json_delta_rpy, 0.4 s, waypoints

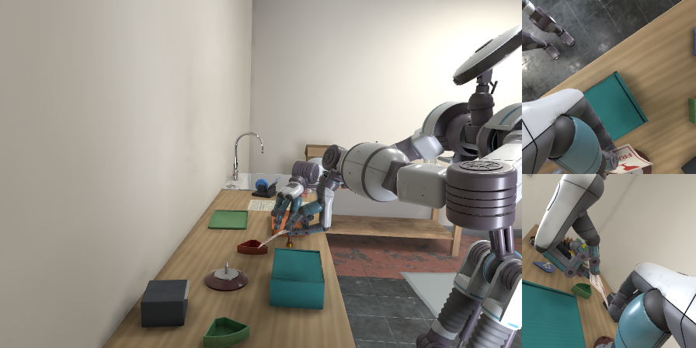R 696 15 180, 25 34 -91, 52 74 42, 31, tips 21 23 153, 22 94 155, 8 54 93. L 680 127 211, 86 -10 -50, 50 -5 87, 0, tips 22 -49 152, 25 -64 155, 9 -56 78. Base. Camera 829 1202 598, -5 -98 -20, -100 4 3

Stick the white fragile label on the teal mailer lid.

{"right": {"position": {"x": 0.1, "y": -0.1, "z": 0.0}, "thumb": {"thumb_x": 0.0, "thumb_y": -0.5, "thumb_z": 0.4}, "index": {"index_x": -0.1, "index_y": -0.5, "index_z": 0.0}, "middle": {"middle_x": -0.1, "middle_y": 0.1, "middle_z": -0.6}}, "left": {"position": {"x": -50.3, "y": -22.6, "z": -2.8}, "rotation": {"roll": 0.3, "pitch": 0.5, "yaw": -1.1}, "thumb": {"thumb_x": 2.7, "thumb_y": -13.5, "thumb_z": -4.8}, "index": {"index_x": 1.9, "index_y": 11.4, "index_z": -4.2}, "middle": {"middle_x": 0.0, "middle_y": 0.5, "middle_z": 0.2}}, "base": {"forward": 0.0, "left": 0.1, "turn_left": 0.0}}
